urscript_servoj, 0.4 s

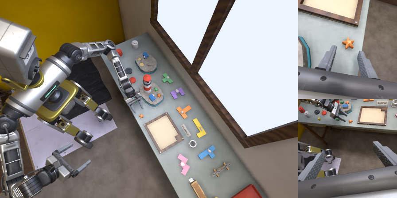R joints 43 46 -11 117 -78 97 -27, 392 -167 360, 10 73 -67, 99 -14 0, 110. L joints 2 54 -29 112 -142 41 11, 440 240 48, 61 -31 -73, -46 -89 0, 48. Torso joints 438. Base. Camera 697 -57 1175, -19 33 -92, 86 51 0
servoj([0.7499, 0.8020, -0.1890, 2.0347, -1.3543, 1.6947, -0.4697]) # right
rq_move(0) # right
servoj([0.0315, 0.9391, -0.5108, 1.9552, -2.4726, 0.7106, 0.2004]) # left
rq_move(143) # left
set_torso([0.438])
set_base([0.000, 0.000, 0.0000])

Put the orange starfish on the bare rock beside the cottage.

servoj([0.0488, 0.9197, -0.5183, 1.9383, -2.4771, 0.7190, 0.1963]) # left
set_base([0.000, 0.000, 0.0001])
